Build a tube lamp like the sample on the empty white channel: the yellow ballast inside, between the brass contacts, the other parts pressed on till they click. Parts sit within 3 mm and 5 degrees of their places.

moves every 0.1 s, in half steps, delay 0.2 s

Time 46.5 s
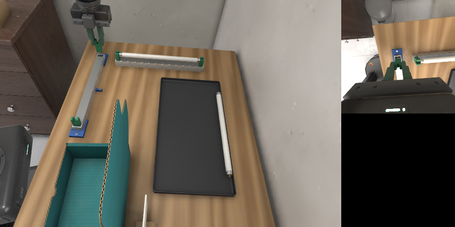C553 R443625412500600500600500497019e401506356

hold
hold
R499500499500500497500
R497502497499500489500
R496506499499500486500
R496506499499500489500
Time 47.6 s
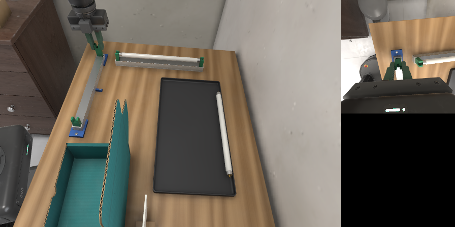C553 R442628412509600499600491497019e399506357

R497500500
R497500500501500501500
R499502499500500506500
R503504497501500511500
R504506498501500511500
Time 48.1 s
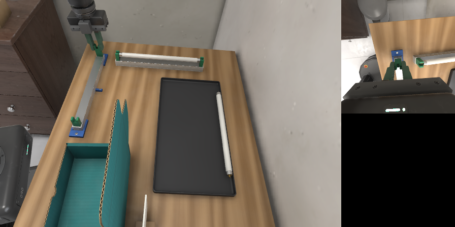C553 R442629413508600500600492497019e399507358

R501508499500500508500
R501510499
R500512497
R500512497
R500514497
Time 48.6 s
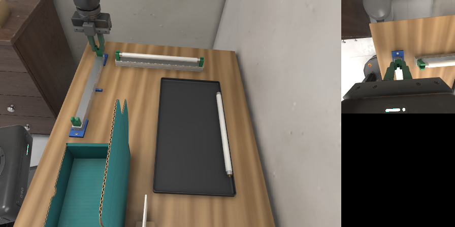C553 R443631413501600500600499497019e402508359

R500516497500500503500
R500516497
R500516497
R500512497
hold
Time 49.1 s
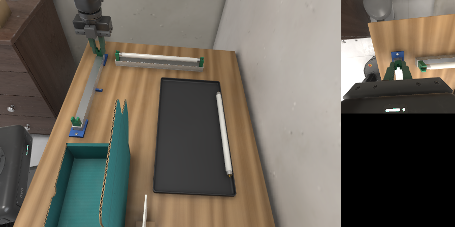C553 R443634413500600500600500497019e403509361

hold
R500504497500500500510
R500500497500500500519
R500498497
hold
hold
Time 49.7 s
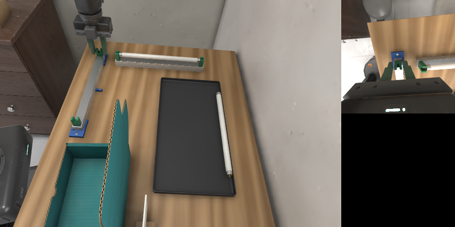C553 R443634413500600500600500497038e403509360

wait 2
R501480496
R507460493
R522456479
R541464464500500500496
R561480448
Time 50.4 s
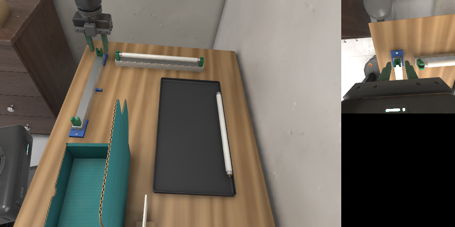C553 R444628411500600500600500497038e403506356

R575494436
R580500430
R580498430
R580498430
R580500430
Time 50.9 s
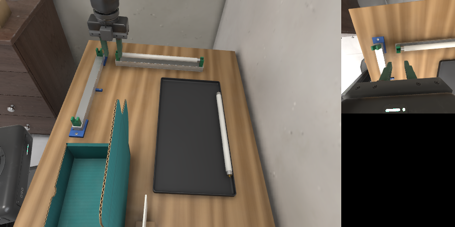C553 R463625396500600500600500497034e412505349

R580498430
R580498430
R579500431
R579500431
R579498431
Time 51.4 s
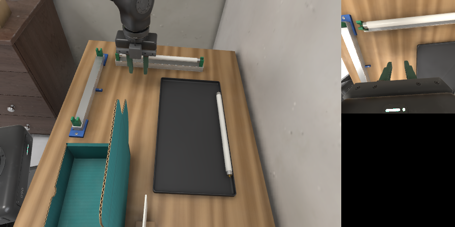C553 R485625377500600500600500497034e424508342

R580498430
R580498430
R579498431
R579498431
R579498431
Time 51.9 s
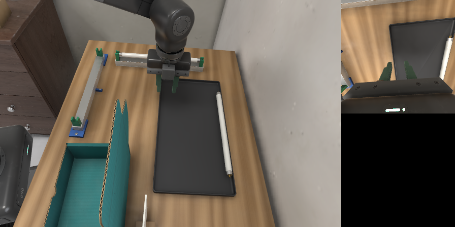C553 R507625359500600500600500497034e437513336

R579498431
R579500431
R579500431
R577500433
R572504439
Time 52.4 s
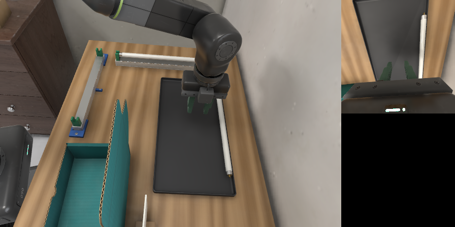C553 R530625340500600500600500497034e451521328

R561512448
R541526464
R522536479
R510534492
R501526499
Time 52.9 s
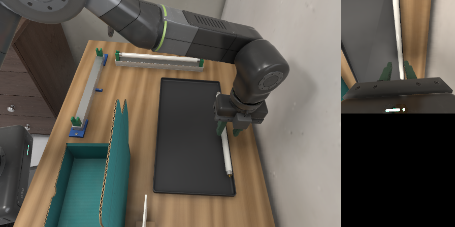C553 R546629327500600500600500497034e462532323

R497512500
hold
hold
hold
hold
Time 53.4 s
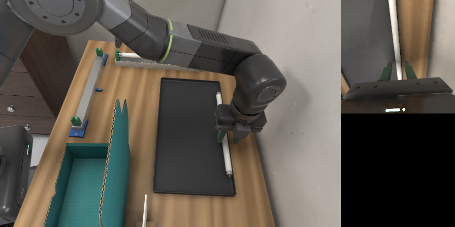C553 R547634326500600500600500497034e463534324

R499500499
R499504499
R500506500
R499508501
R497510500
R497510500
R499510499
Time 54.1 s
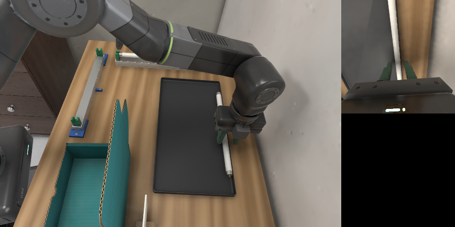C553 R547636326500600500600500497034e464535324

R499510499
R499510499
R499508501
R499508501
R497506500
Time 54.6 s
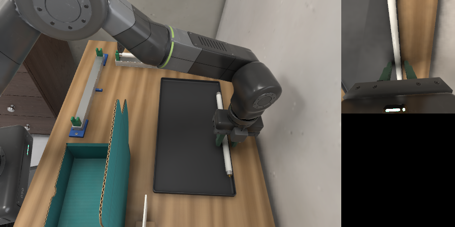C553 R547639326500600500600500497034e465536324

hold
hold
R500498500500500500473
hold
hold
hold
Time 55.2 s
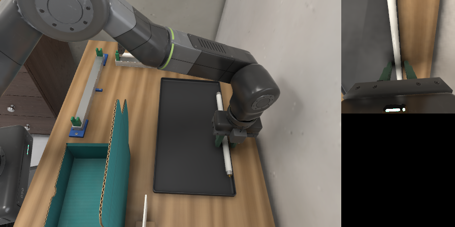C553 R547640326500600500600500497034e465536324

hold
hold
hold
hold
hold
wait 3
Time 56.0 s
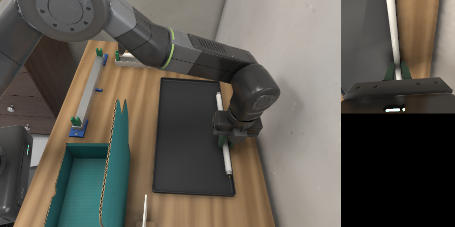C553 R547640326500600500600500497018e465536324

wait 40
R497498500500500500516
hold
hold
hold
hold
hold
R499498499
R499488499
R499478499
R497472500
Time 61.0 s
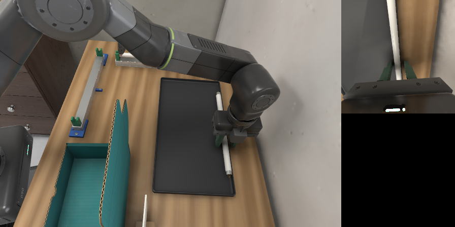C553 R547640326500600500600500497034e465536324

R499474501
R499478501
R499484499
hold
hold
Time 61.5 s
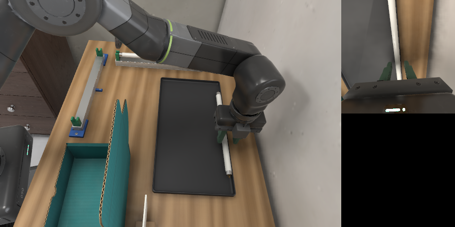C553 R547634326500600500600500497034e463533324

hold
R497502500
R497506500
R497508500
R497510500
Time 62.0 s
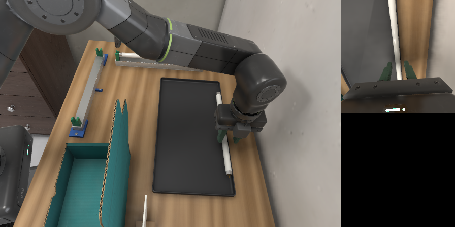C553 R547634326500600500600500497034e463534324

R497510500
R497510500
R497510500
R497510500
R500510500
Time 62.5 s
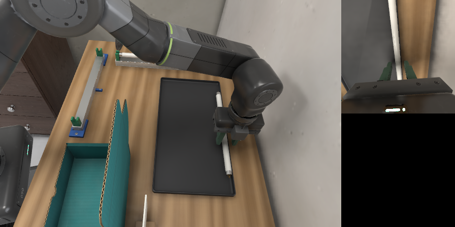C553 R546637326500600500600500497034e464535324

R500510500
R499508499
R497506500
hold
hold
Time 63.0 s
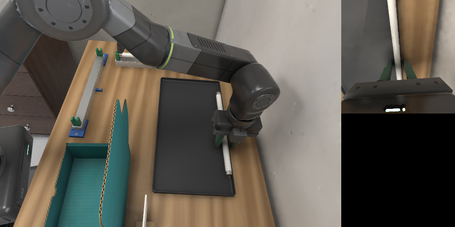C553 R546640326500600500600500497034e465536324

R499498499500500500473
hold
hold
hold
hold
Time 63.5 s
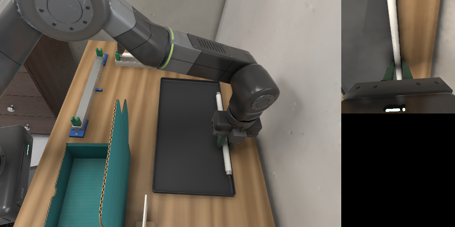C553 R547640326500600500600500497018e465536324

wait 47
R497498500500500500516
hold
hold
hold
hold
hold
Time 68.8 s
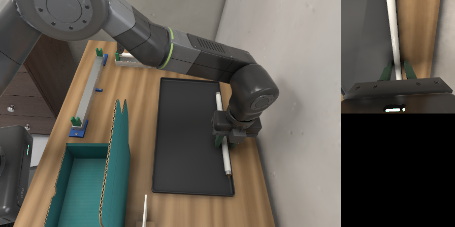C553 R546640326500600500600500497034e465536324

R499494499
R499484499
R499476501
R499472501
R500476500
R499480499
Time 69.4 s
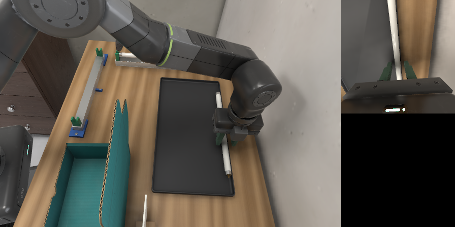C553 R546636327500600500600500497034e464534324

R497486500
hold
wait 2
R499500499
R497506500
R496510499
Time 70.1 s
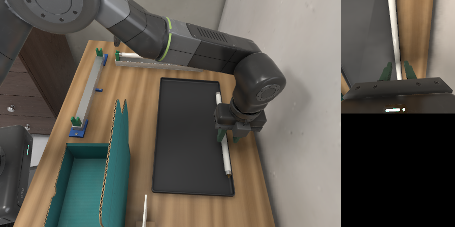C553 R546633326500600500600500497034e463533324

R497510500
R499508499
R497510500
R497510500
R497510500
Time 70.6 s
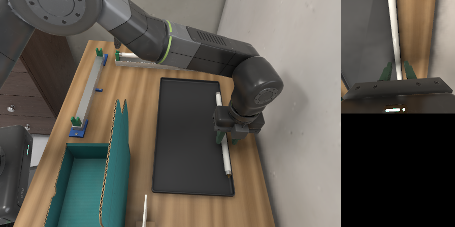C553 R546636326500600500600500497034e464534324

R499510499
R499510499
R499510499
R497508500
hold
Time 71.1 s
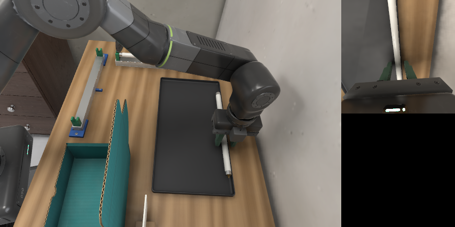C553 R546639326500600500600500497034e465535324

hold
R500498500500500500473
hold
hold
R497498500
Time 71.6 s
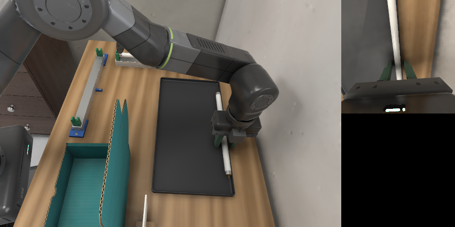C553 R546640326500600500600500497034e465536324

hold
hold
hold
hold
hold
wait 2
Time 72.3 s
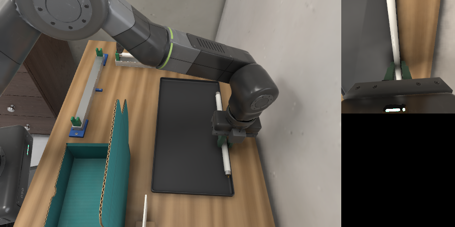C553 R546640326500600500600500497018e465536324

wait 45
R499498501501500501516
hold
hold
R499498501500500500500
R497500500
hold
R497496500
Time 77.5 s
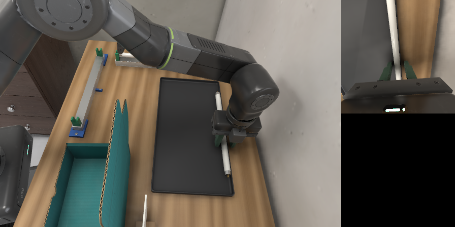C553 R546640327500600500600500497034e465536324

R499486499
R499476499
R499472499
R499474501
R499480501
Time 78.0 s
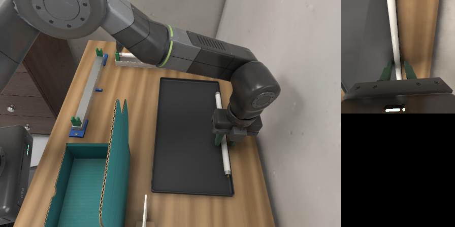C553 R546637327500600500600500497034e464534324

R499486499
R499490499
hold
hold
hold
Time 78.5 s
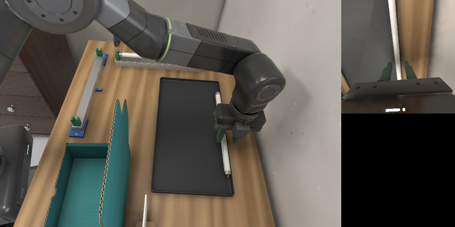C553 R546633327500600500600500497034e463533324

R497500500
R497504500
R497508500
R497510500
R497510500
R497510500
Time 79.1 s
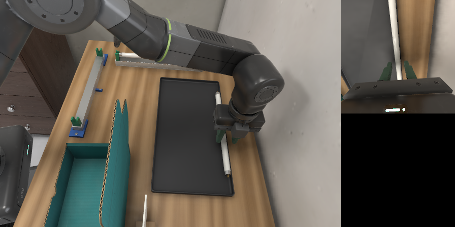C553 R546635327500600500600500497034e463533324

R497510500
R497510500
R499510499
R499510499
R499510499
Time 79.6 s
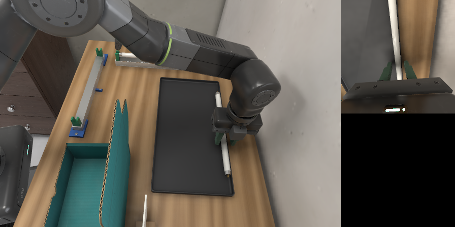C553 R546638327500600500600500497034e464535324

R497510500
hold
hold
R500498500500500500473
hold
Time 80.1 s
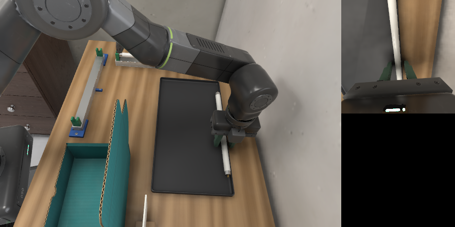C553 R546640327500600500600500497034e465536324

hold
R497498500
hold
hold
hold
hold
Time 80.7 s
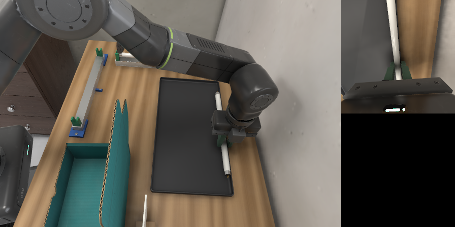C553 R546640327500600500600500497018e465536324

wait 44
R497498500500500500516
hold
hold
hold
hold
hold
R499492499
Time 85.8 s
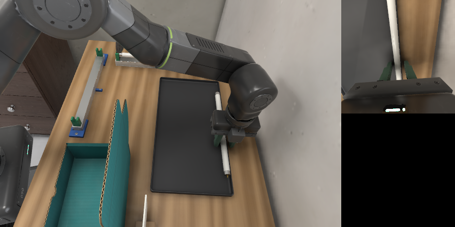C553 R546640327500600500600500497034e465536324

R499484499
R499476499
R497474500
R497476500
R500480500
R500486500
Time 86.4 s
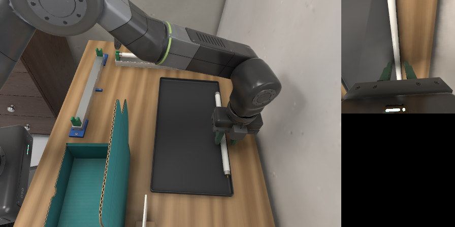C553 R546636327500600500600500497034e463533324

hold
hold
hold
R497500500
R496504499
R496508499
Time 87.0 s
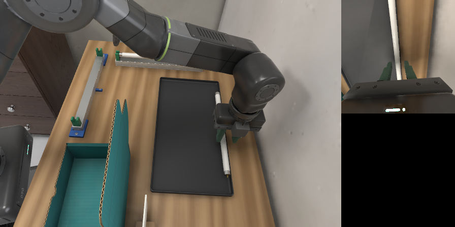C553 R546634327500600500600500497034e463533324

R497510500
R497510500
R497510500
R497510500
R497510500
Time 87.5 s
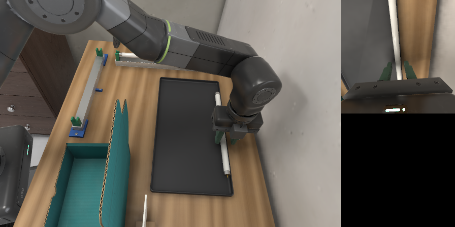C553 R545636327500600500600500497034e463534324

R500510500
R500510500
R499510499
R497508500
hold
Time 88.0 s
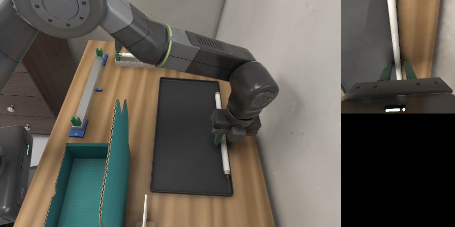C553 R545640327500600500600500497034e465535324

hold
R499498499500500500473
hold
hold
hold
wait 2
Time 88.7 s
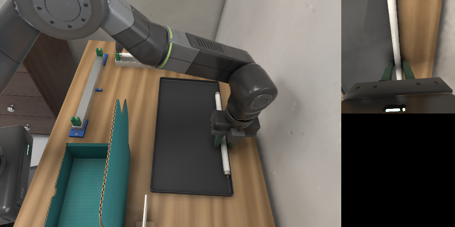C553 R545640327500600500600500497018e465536324

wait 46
R497498500500500500516
hold
hold
hold
hold
hold
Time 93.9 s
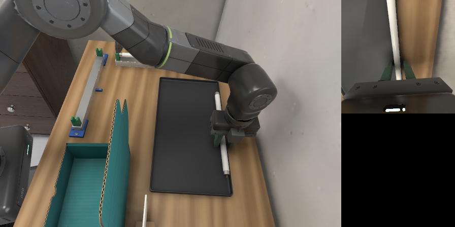C553 R545640327500600500600500496034e465535324

R499494499
R497484500
R499476501
R499474501
R499476499
R499480499
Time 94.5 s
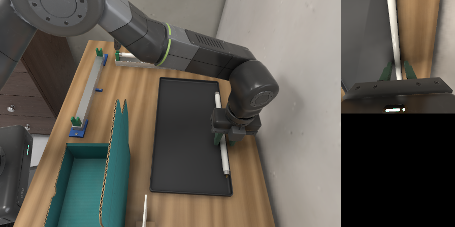C553 R545637327500600500600500496034e463534324

R499486499
hold
hold
hold
R497500500500500500490
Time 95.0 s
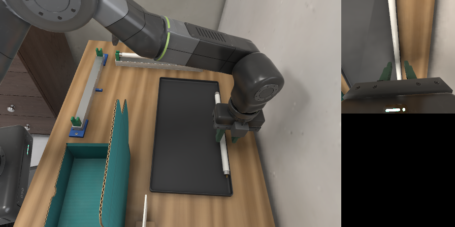C553 R545633327500600500600500496034e463532324

R494502500
R492506500
R494508500
R497510500
R499510499
R497510500
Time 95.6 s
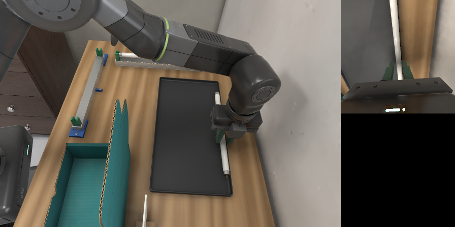C553 R544636327500600500600500496024e463533324

R497510500
R496506502
R492502500
R487500499
R486498501
